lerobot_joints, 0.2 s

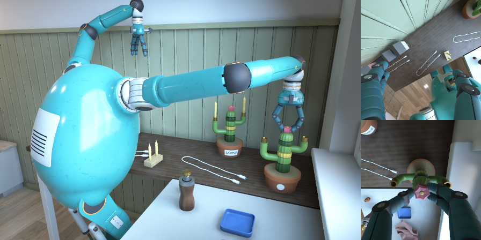R joints 87 100 -67 69 103 -92 59, 456 -608 997, 1 0 -100, 38 -92 1, 23, tips 0 -20 145, 12 20 146, -12 20 146. L joints 151 71 -87 91 -49 111 -47, 400 186 1256, 0 0 -100, -28 -96 0, 126, tips 0 75 145, 12 -74 147, -12 -74 147. Torso joints 435. Base. Camera -512 -925 1319, 71 64 -30, 67 -75 -1
{"right_j1.pos": 87.0, "right_j2.pos": 99.6, "right_j3.pos": -67.4, "right_j4.pos": 68.9, "right_j5.pos": 102.8, "right_j6.pos": -92.2, "right_j7.pos": 59.5, "right_grip.pos": 18, "right_thumb_x.pos": 0.0, "right_thumb_y.pos": -20.3, "right_thumb_z.pos": 144.7, "right_index_x.pos": 11.5, "right_index_y.pos": 19.5, "right_index_z.pos": 146.3, "right_middle_x.pos": -11.5, "right_middle_y.pos": 20.0, "right_middle_z.pos": 146.0, "left_j1.pos": 151.1, "left_j2.pos": 70.5, "left_j3.pos": -87.0, "left_j4.pos": 91.3, "left_j5.pos": -49.4, "left_j6.pos": 111.4, "left_j7.pos": -47.5, "left_grip.pos": 100, "left_thumb_x.pos": 0.0, "left_thumb_y.pos": 75.1, "left_thumb_z.pos": 145.4, "left_index_x.pos": 11.5, "left_index_y.pos": -74.1, "left_index_z.pos": 146.5, "left_middle_x.pos": -11.5, "left_middle_y.pos": -74.1, "left_middle_z.pos": 146.5, "t1.pos": 435.2, "forward.pos": 0.0, "left.pos": 0.0, "turn_left.pos": 0.0}

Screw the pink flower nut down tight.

{"right_j1.pos": 86.7, "right_j2.pos": 99.6, "right_j3.pos": -67.1, "right_j4.pos": 68.7, "right_j5.pos": 103.2, "right_j6.pos": -92.3, "right_j7.pos": 67.5, "right_grip.pos": 6, "right_thumb_x.pos": 0.0, "right_thumb_y.pos": -3.2, "right_thumb_z.pos": 137.7, "right_index_x.pos": 11.5, "right_index_y.pos": 5.0, "right_index_z.pos": 141.2, "right_middle_x.pos": -11.5, "right_middle_y.pos": 7.4, "right_middle_z.pos": 142.0, "left_j1.pos": 151.1, "left_j2.pos": 70.6, "left_j3.pos": -86.9, "left_j4.pos": 91.3, "left_j5.pos": -49.4, "left_j6.pos": 111.4, "left_j7.pos": -47.5, "left_grip.pos": 100, "left_thumb_x.pos": 0.0, "left_thumb_y.pos": 75.1, "left_thumb_z.pos": 145.4, "left_index_x.pos": 11.5, "left_index_y.pos": -74.1, "left_index_z.pos": 146.5, "left_middle_x.pos": -11.5, "left_middle_y.pos": -74.1, "left_middle_z.pos": 146.5, "t1.pos": 435.2, "forward.pos": 0.0, "left.pos": 0.0, "turn_left.pos": 0.0}
